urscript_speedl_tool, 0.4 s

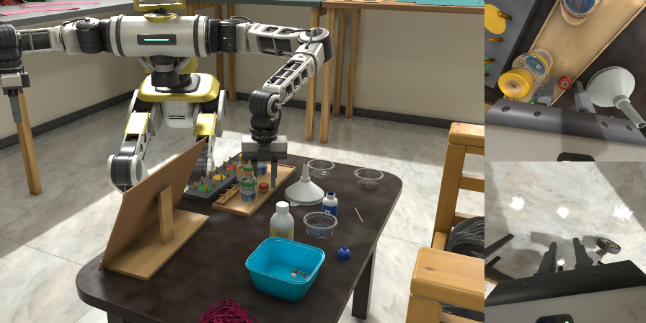R -613 413 1292, -1 100 0, -45 0 90, 30. L 51 550 1147, 1 100 0, 100 -1 -4, 35. Base. Camera 586, 0 39 92, 100 1 0

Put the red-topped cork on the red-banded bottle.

speedl(in_tool([0.000, 0.000, 0.000, 0.00, 0.00, 0.00]), a=5) # right
rq_move(185) # right
speedl(in_tool([0.000, 0.001, 0.010, 0.00, 0.00, 0.00]), a=5) # left
rq_move(174) # left
set_base([0.000, 0.000, 0.000])
